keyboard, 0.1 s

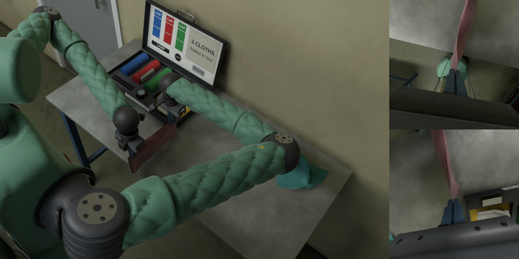R -53 1167 946, 0 100 0, -77 0 64, 2. L -196 1166 776, 0 100 0, 77 0 -64, 2. Base. Camera 1317, 3 79 61, 100 -3 0

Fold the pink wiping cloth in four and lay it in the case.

R> d1 z2 L> z2
